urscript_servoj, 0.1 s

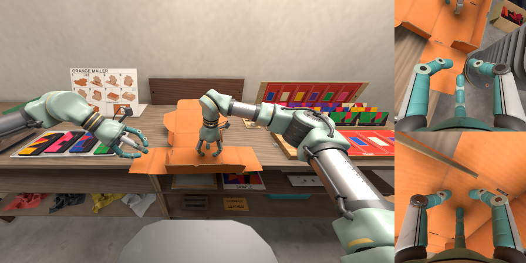R joints 92 17 -87 86 -126 114 31, 530 -49 17, 0 0 -100, -100 0 0, 40, tips 0 -28 146, 24 14 146, -25 13 146. L joints 100 65 -91 112 -78 75 -106, 445 200 113, 7 -65 -75, -64 -61 47, 34, tips 0 26 145, 21 -12 145, -21 -12 145. Torso joints 253. Base. Head 0 37. Camera 108 3 453, 80 0 -61, 0 -100 0
servoj([1.5970, 0.3041, -1.5271, 1.4937, -2.2062, 1.9858, 0.5385]) # right
rq_move(184) # right
set_thumb([0.000, -0.028, 0.146]) # right
set_index([0.024, 0.014, 0.146]) # right
set_middle([-0.025, 0.013, 0.146]) # right
servoj([1.7471, 1.1345, -1.5832, 1.9589, -1.3675, 1.3093, -1.8556]) # left
rq_move(195) # left
set_thumb([0.000, 0.026, 0.145]) # left
set_index([0.021, -0.012, 0.145]) # left
set_middle([-0.021, -0.012, 0.145]) # left
set_torso([0.253])
set_base([0.000, 0.000, 0.0000])
set_head([0.0004, 0.6499])

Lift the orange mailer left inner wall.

servoj([1.5707, 0.3062, -1.5357, 1.4949, -2.2163, 1.9669, 0.5431]) # right
rq_move(154) # right
set_thumb([0.000, -0.032, 0.148]) # right
set_index([0.031, 0.016, 0.149]) # right
set_middle([-0.035, 0.023, 0.149]) # right
servoj([1.5532, 1.2879, -1.5408, 1.8504, -1.1513, 1.2523, -2.3179]) # left
rq_move(194) # left
set_thumb([0.000, 0.028, 0.146]) # left
set_index([0.024, -0.014, 0.146]) # left
set_middle([-0.024, -0.014, 0.146]) # left
set_base([0.000, 0.000, 0.0003])
set_head([-0.0012, 0.6498])
